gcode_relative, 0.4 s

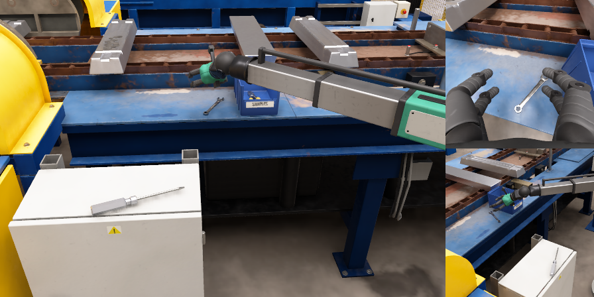R 751 -799 1085, 24 -82 -53, -96 -28 0, 84, tips 18 -53 147, 18 46 146, -18 49 147, -18 -48 147. Camera 802 620 1644, -7 -85 -52, -100 8 0

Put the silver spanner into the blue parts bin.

G91 G1 X-15.5 Y-26.0 Z-41.7 A12.1 B3.3 C-16.5 S52.8
M100 (thumb) 0.0 10.7 -5.9
M100 (index) 0.0 -14.9 -13.3
M100 (middle) 0.0 -15.2 -16.2
M100 (ring) 0.0 15.6 -15.0
